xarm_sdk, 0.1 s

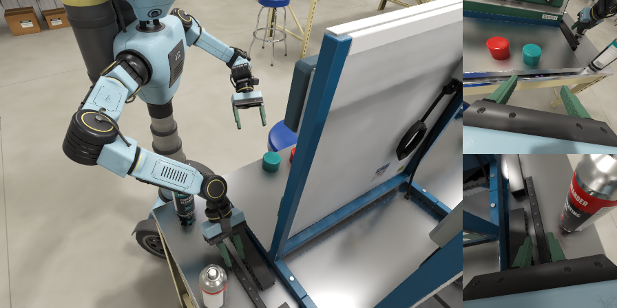R 470 -578 54, 43 -44 -79, -71 -71 1, 30. L 417 -86 118, 38 -74 -56, -89 -45 -1, 86. Camera 530 -920 793, -16 69 -71, 97 24 2
right.set_servo_cartesian([470.2, -578.3, 53.9, 179.5, -38.0, -44.6])
right.set_gripper_position(236)
left.set_servo_cartesian([416.7, -85.6, 118.1, -179.4, -55.9, -63.8])
left.set_gripper_position(667)

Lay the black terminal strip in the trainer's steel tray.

right.set_servo_cartesian([470.8, -580.4, 37.9, 179.5, -38.0, -44.6])
left.set_servo_cartesian([416.8, -85.4, 118.1, -179.4, -55.9, -63.8])
